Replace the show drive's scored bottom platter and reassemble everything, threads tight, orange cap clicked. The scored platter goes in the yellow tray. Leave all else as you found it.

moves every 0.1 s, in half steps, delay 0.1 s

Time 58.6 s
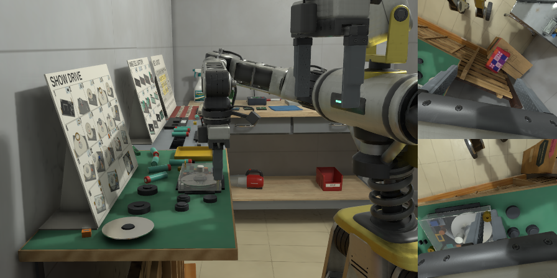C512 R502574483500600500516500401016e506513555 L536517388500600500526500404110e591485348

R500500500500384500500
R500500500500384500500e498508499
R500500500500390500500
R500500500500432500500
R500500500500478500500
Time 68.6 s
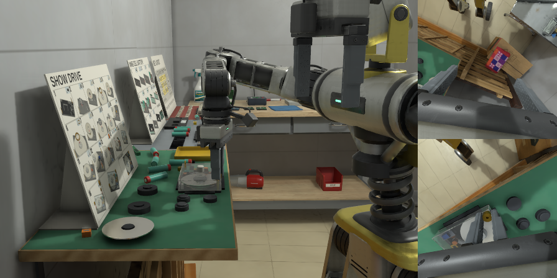C512 R502573483500600500480500402017e506512555 L536517388500600500526500404110e591485348

R500500500500390500500e500502500
R500500500500390500500
R500500500500390500500
R500500500498390499500
R500500500500396500500e498506499
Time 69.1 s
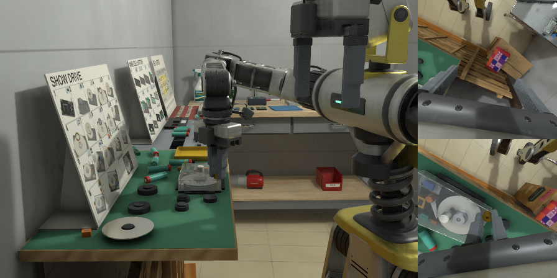C512 R502573483500600500575500434017e506514555 L536517388500600500526500404110e591485348

R500496500500436500500
R500492500500478500500
hold
hold
hold
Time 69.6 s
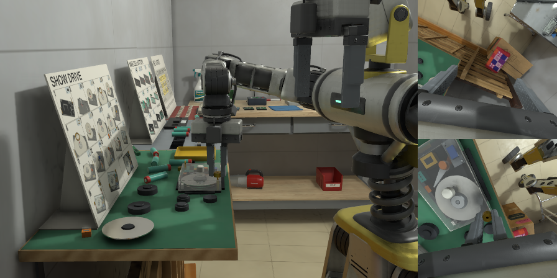C512 R502572483500600500598500478017e506515555 L536517388500600500526500404110e591485348

R498484496500510500500
R496470492500522500500
R491476481500524500500
R487488468500524500500
R478496449500530500500e477484448
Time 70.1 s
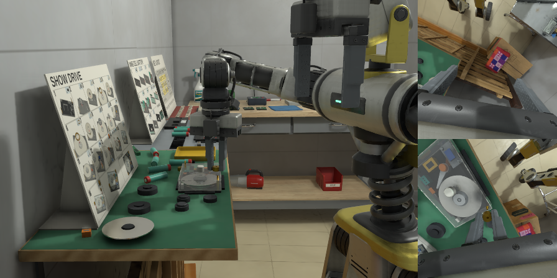C512 R501568481500600500594500466017e505513553 L536517388500600500526500404110e591485348

R470500433500536500500e472486434
R470502430500536500500e474490431
R472508437499536502500
R481524456499538502500
R489544474499538502500
